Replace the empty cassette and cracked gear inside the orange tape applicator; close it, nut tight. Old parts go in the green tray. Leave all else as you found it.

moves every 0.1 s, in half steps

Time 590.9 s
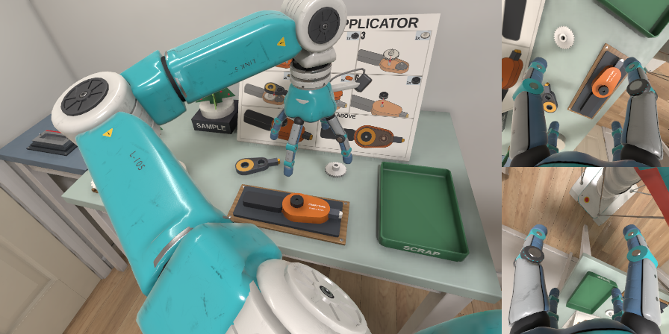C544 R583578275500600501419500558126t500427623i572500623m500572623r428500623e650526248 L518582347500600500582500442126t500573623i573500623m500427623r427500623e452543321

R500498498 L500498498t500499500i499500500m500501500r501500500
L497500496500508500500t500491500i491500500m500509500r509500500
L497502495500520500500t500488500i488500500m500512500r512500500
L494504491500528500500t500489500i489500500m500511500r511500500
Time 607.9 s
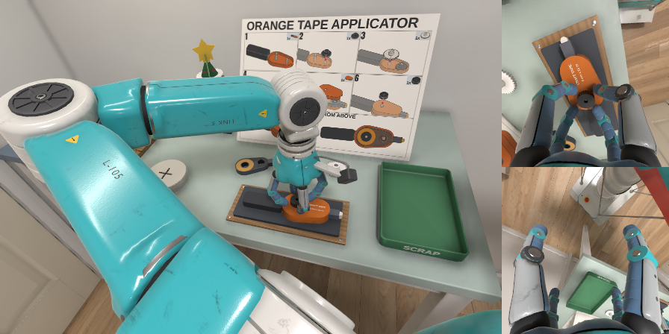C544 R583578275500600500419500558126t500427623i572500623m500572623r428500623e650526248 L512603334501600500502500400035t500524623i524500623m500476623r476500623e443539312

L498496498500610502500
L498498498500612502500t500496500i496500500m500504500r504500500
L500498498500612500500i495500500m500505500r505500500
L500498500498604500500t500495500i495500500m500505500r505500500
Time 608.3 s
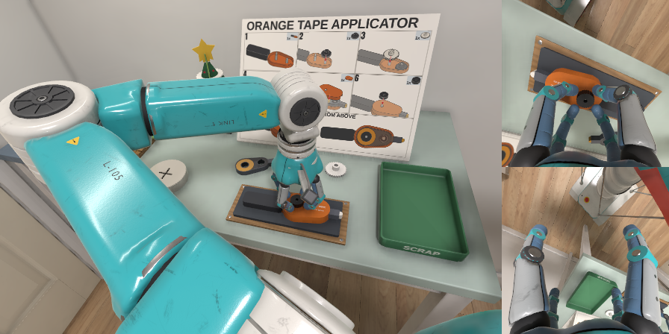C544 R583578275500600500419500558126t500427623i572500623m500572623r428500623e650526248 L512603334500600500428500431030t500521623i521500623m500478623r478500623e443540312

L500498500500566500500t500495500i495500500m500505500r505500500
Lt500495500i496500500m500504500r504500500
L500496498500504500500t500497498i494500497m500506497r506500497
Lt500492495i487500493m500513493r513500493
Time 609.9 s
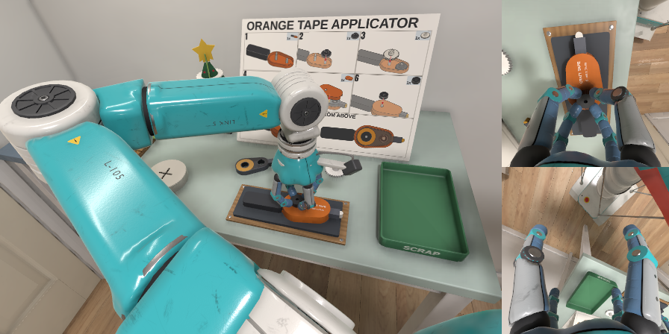C544 R583578275500600500419500558126t500427623i572500623m500572623r428500623e650526248 L512603334500600500546500411020t500517622i516500622m500484622r483500622e443540313

L500496498500388498500
L500496500500388498500
L500496498500388500500
L500496498500388500500
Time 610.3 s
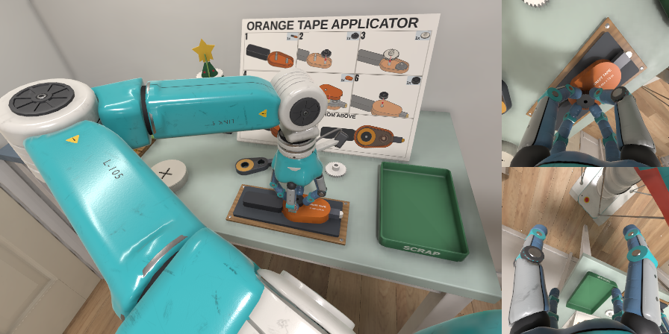C544 R583578275500600500419500558126t500427623i572500623m500572623r428500623e650526248 L512603334500600500597500475020t500517622i516500622m500484622r483500622e443539312

L500496498500388500500
L500496498502388500500
L500496498502388502500
L500496498500388500500
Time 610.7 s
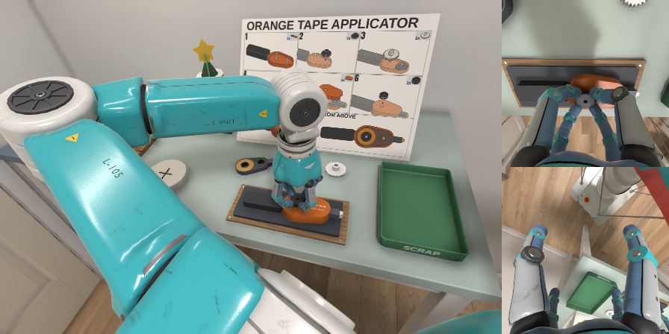C544 R583578275500600500419500558126t500427623i572500623m500572623r428500623e650526248 L512603334500600500584500554020t500517622i517500622m500484622r483500622e443539312

L500496500500388500500
L500496500500386500500
L500496498500388500500
L500496498500386500500
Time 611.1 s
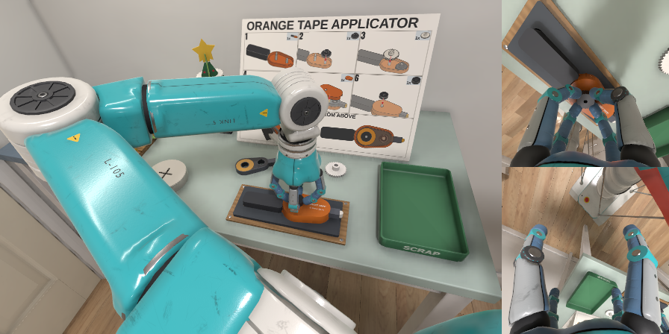C544 R583578275500600500419500558126t500427623i572500623m500572623r428500623e650526248 L512603334500600500516500599020t500517622i516500622m500484622r483500622e443539313

L500496498502388500500
L500496498502388500500
L500496498500388500500
L500496500500386500500
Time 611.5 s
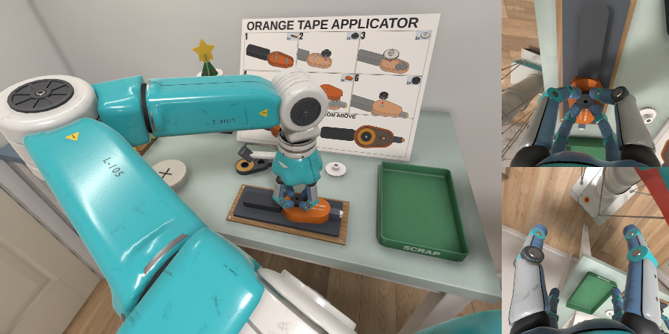C544 R583578275500600500419500558126t500427623i572500623m500572623r428500623e650526248 L512603334500600500438500578020t500517622i516500622m500484622r483500622e444538312

L500498500500388500500
L500498498500386500500
L500496498500394500500t500492496i487501494m500512494r513501494
L498496498500434500500t500497499i495500498m500504498r505500498
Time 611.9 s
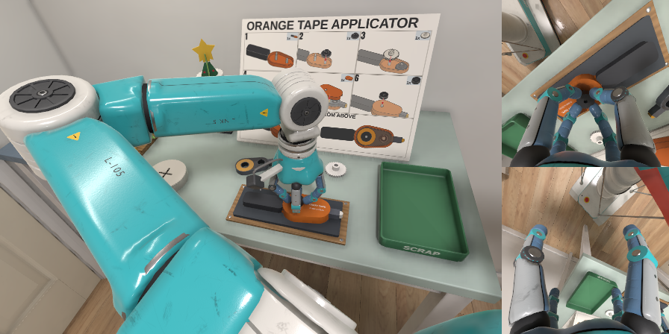C544 R583578275500600500419500558126t500427623i572500623m500572623r428500623e650526248 L512603334500600500402500517020t500517622i516500622m500484622r483500622e444538313

L498496498500488500500t500501500i501500500m500499500r499500500
L500496498500546500500t500502500i502500500m500498500r498500500
L500496500500588500500t500503500i503500500m500497500r497500500
L500498500500608500500t500503500i503500500m500497500r497500500e500496500
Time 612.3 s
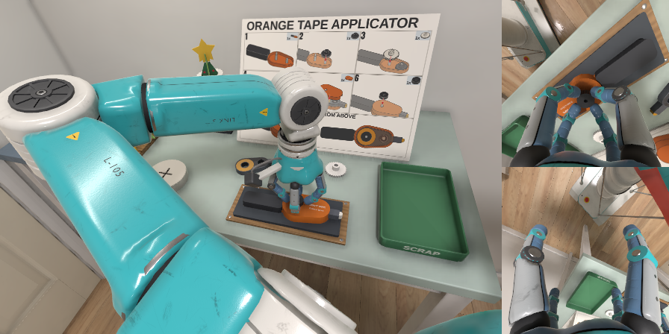C544 R583578275500600500419500558126t500427623i572500623m500572623r428500623e650526248 L512603334500600500405500532025t500520622i519500623m500481622r480500623e444538312

L500498498500612500500
L500496498500612500500i503500500m500497500r498500500
L500498498500612500500t500502500r498500500
L500498500500612500500i502500500m500497500r498500500
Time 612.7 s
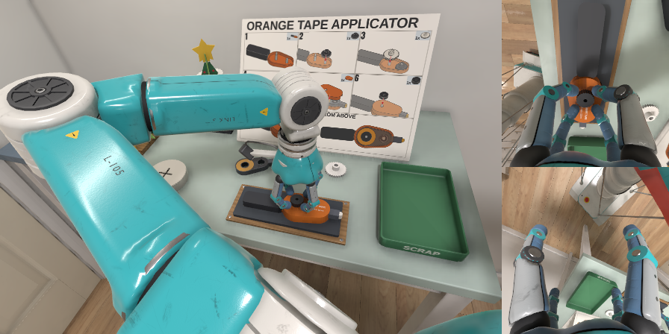C544 R583578275500600500419500558126t500427623i572500623m500572623r428500623e650526248 L512603334500600500460500591031t500522622i522500623m500478622r478500623e444538312

L500498498500612500500t500502501m500498501
L498498498500612500500i501500501
L498498498500612500500r499500500
L500496500500612500500i501500500
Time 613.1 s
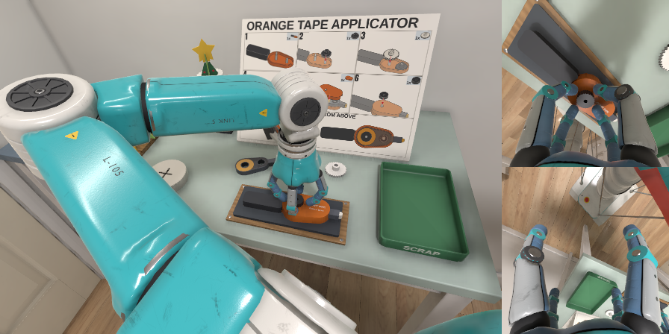C544 R583578275500600500419500558126t500427623i572500623m500572623r428500623e650526248 L512603334500600500540500592035t500524623i524500623m500476623r477500623e444538312

L500496500500612500500
L500498498500612500500
L500498498500612500500
L500498498500614500500
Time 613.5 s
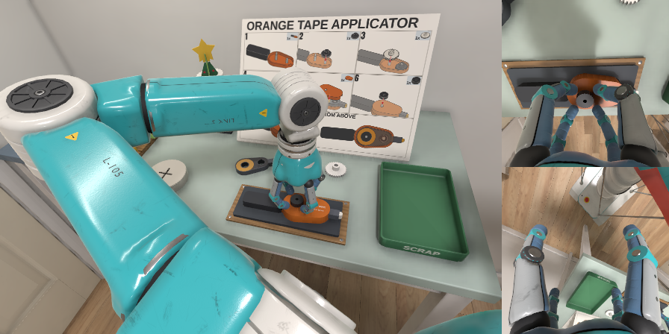C544 R583578275500600500419500558126t500427623i572500623m500572623r428500623e650526248 L512603334500600500591500542035t500524623i524500623m500476623r476500623e443538312

L500498500500614500500
L500496500500612500500
L498496498500610500500
L498498498500612502500
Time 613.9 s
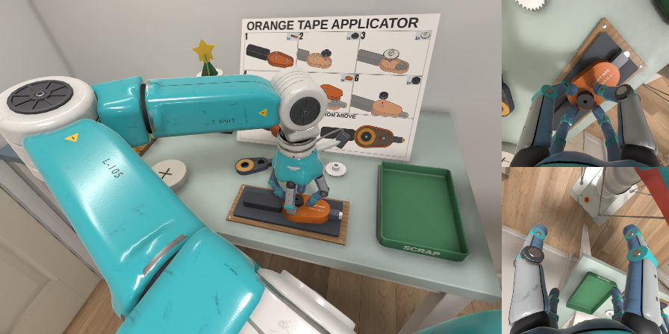C544 R583578275500600500419500558126t500427623i572500623m500572623r428500623e650526248 L512603334500600500592500461035t500524623i524500623m500476623r476500623e443538312

L500498498500614502500
L500498500498614500500
L500496498498610500500
L500496498500612500500
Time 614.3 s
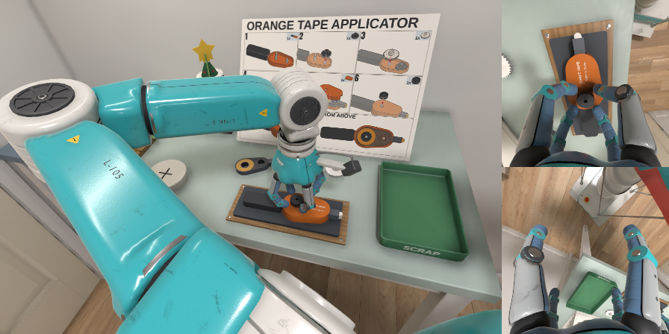C544 R583578275500600500419500558126t500427623i572500623m500572623r428500623e650526248 L512603334500600500523500403035t500524623i524500623m500476623r476500623e443539312

L500498498500612500500
L500498500500612500500
L500498500500612500500t500495500i496500501m500505500r503500501
L498498498500612500500t500494500r504500501
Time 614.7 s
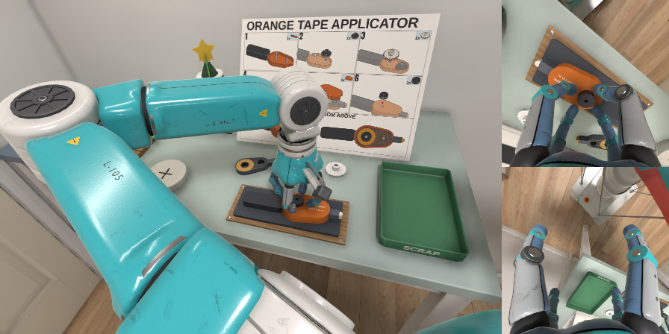C544 R583578275500600500419500558126t500427623i572500623m500572623r428500623e650526248 L512603334500600500444500417033t500523623i524500623m500477623r476500623e443540312

L498498498500604500500t500494500i495500500m500506500r505500500
L500496500500566500500t500495500i494500500m500505500r506500500
Lt500497499i495500498m500505498r505500498
L500498500500504500500t500493496i489500495m500511495r511500495
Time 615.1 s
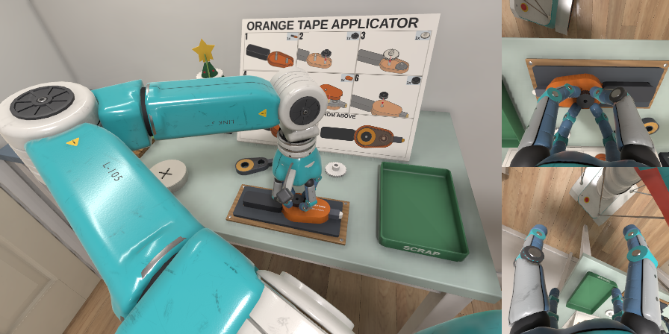C544 R583578275500600500419500558126t500427623i572500623m500572623r428500623e650526248 L512603334500600500411500454023t500518624i518500624m500482624r481500624e443540312

L500498498t500488493i483500491m500517490r517500491
L500496498500492500500t500489494i485500492m500515492r515500492
L500496498500454500500t500492496i489500494m500512494r512500494
L500496498500412500500
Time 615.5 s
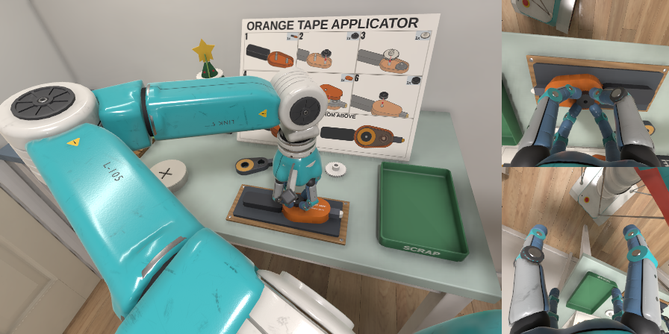C544 R583578275500600500419500558126t500427623i572500623m500572623r428500623e650526248 L512603334500600500418500442020t500517623i516500622m500483622r483500622e443540312

L500496498500392500500i489500495
L500496498500388500500
L500496500500388500500
L500496500502388500500
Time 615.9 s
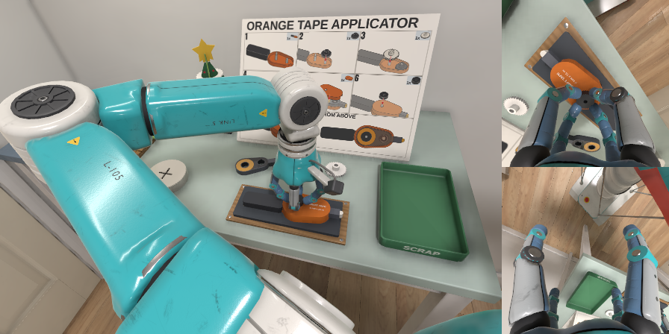C544 R583578275500600500419500558126t500427623i572500623m500572623r428500623e650526248 L512603334500600500485500401020t500517623i517500622m500483622r483500622e443540312

L500498498502386500500
L500498498500388500500
L500496498500388500500
L498496498500388500500
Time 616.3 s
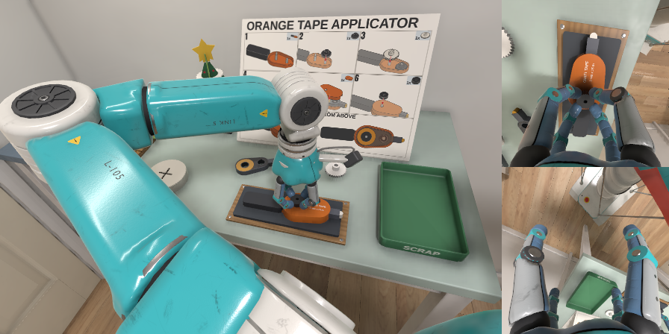C544 R583578275500600500419500558126t500427623i572500623m500572623r428500623e650526248 L512603334500600500564500423020t500517623i517500622m500483622r483500622e443540313

L498496498502388500500
L500496498502388500500
L500496500502388500500
L500496500500388500500
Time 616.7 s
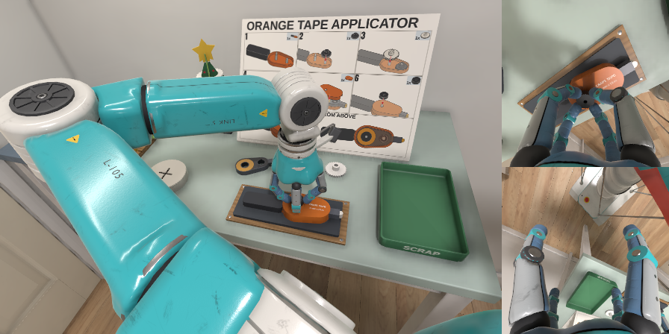C544 R583578275500600500419500558126t500427623i572500623m500572623r428500623e650526248 L512603334500600500600500495020t500517623i517500622m500483622r483500622e443539312

L500496498500388500500
L500496498500388500500
L500496498502386500500
L500498498502386500500
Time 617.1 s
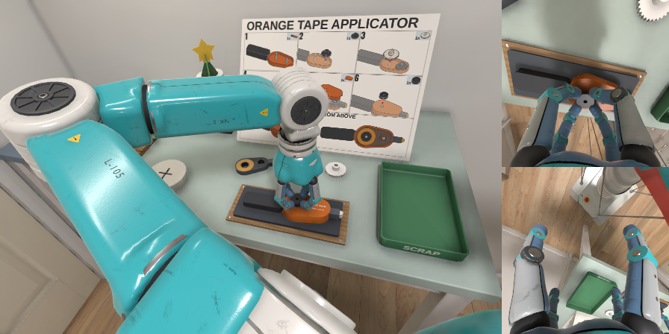C544 R583578275500600500419500558126t500427623i572500623m500572623r428500623e650526248 L512603334500600500571500571020t500517623i517500622m500483622r483500622e444539313

L500498498500388500500
L500496498500388500500
L500496498500388500500
L500496498502388500500
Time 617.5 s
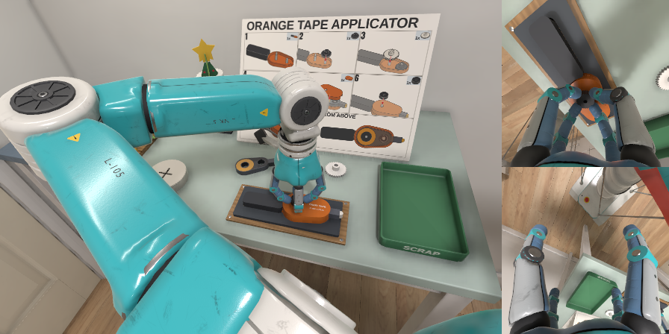C544 R583578275500600500419500558126t500427623i572500623m500572623r428500623e650526248 L512603334500600500496500600020t500517623i517500622m500483622r483500622e444539313

L500496498502386500500
L500496498500386500500
L500496498500388500500
L500496500500388500500
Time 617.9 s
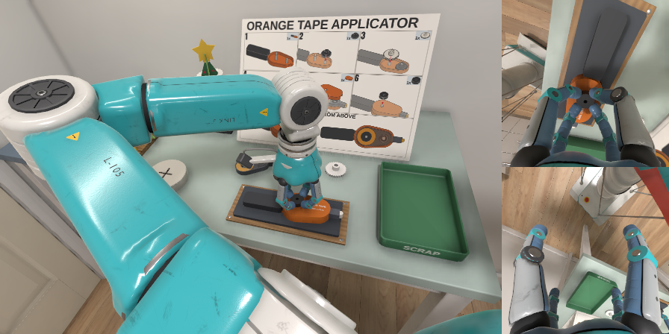C544 R583578275500600500419500558126t500427623i572500623m500572623r428500623e650526248 L512603334500600500423500564020t500517623i517500622m500483622r483500622e444538313

L500496500500388500500
L500496498500394500500t500493497i491500496m500509496r509500496
L500496498502436500500t500498499i497500499m500503499r503500499
L500498498502486500500t500501500i501500500m500499500r499500500
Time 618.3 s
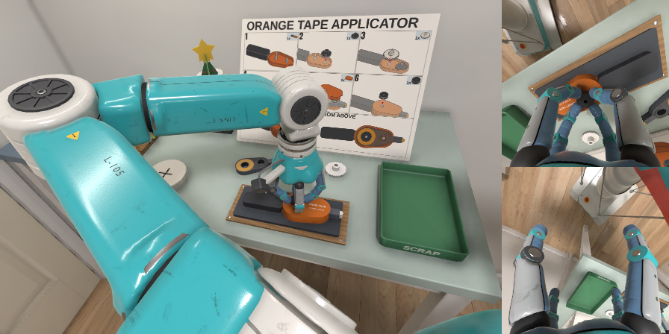C544 R583578275500600500419500558126t500427623i572500623m500572623r428500623e650526248 L512603334500600500400500500021t500517623i517500623m500483623r482500623e444538312

L500498498500544500500t500502500i502500500m500498500r498500500
L500496498498588500500t500503500i503500500m500497500r497500500
L500496500498608500500t500504500i504500500m500496500r496500500e500494500
L498498500500612500500
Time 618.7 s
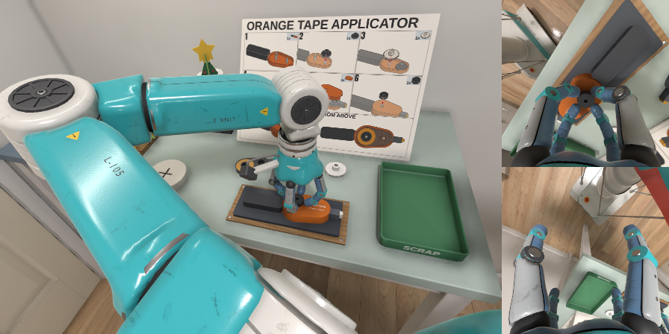C544 R583578275500600500419500558126t500427623i572500623m500572623r428500623e650526248 L512603334500600499414500551028t500521623i520500623m500480623r479500623e444538313

L498498500500612500500t500503500i503500500m500497500
L500498498500612500500r498500500
L500498498500612500500i502500500
L500498498500612500500m500499500
